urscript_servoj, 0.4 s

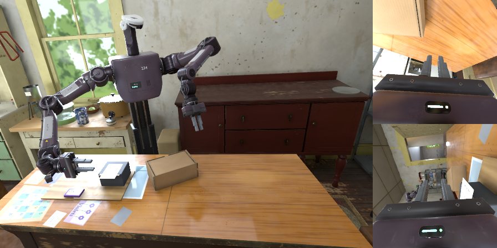R joints 32 70 -66 68 22 68 -14, 547 -381 177, 48 88 0, 0 0 -100, 30. L joints 119 40 -124 111 -56 -13 -23, 571 149 235, 52 0 -85, 1 100 0, 14. Torso joints 865. Base. Camera 1502 -284 743, -84 33 -42, 40 92 -7
servoj([0.5645, 1.2197, -1.1482, 1.1867, 0.3851, 1.1929, -0.2511]) # right
rq_move(186) # right
servoj([2.0847, 0.6967, -2.1705, 1.9326, -0.9702, -0.2325, -0.3987]) # left
rq_move(223) # left
set_torso([0.865])
set_base([0.000, 0.000, 0.0000])

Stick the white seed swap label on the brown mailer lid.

servoj([0.5654, 1.1347, -1.1703, 1.0876, 0.3850, 1.2203, -0.2866]) # right
servoj([2.0836, 0.6955, -2.1707, 1.9300, -0.9692, -0.2316, -0.3999]) # left
